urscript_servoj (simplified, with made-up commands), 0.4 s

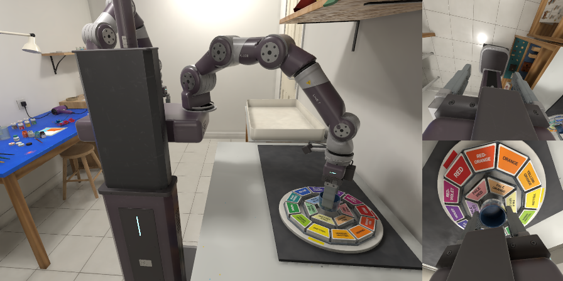R joints 121 53 25 62 0 41 -1, -189 -610 901, 1 1 -100, -87 49 0, 57. L joints -22 13 24 118 0 25 22, 342 70 1023, 0 0 -100, 0 -100 0, 94. Torso joints 794. Base. Camera -817 -339 1342, 92 11 -38, 11 -99 -4
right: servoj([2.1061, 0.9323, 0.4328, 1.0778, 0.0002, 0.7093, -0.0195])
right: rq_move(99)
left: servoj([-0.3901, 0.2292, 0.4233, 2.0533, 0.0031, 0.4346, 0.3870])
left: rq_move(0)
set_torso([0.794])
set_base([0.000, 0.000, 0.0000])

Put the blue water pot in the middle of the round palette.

right: servoj([2.1022, 0.9318, 0.4329, 1.0782, 0.0001, 0.7086, -0.0154])
right: rq_move(126)
set_base([0.000, 0.000, 0.0001])
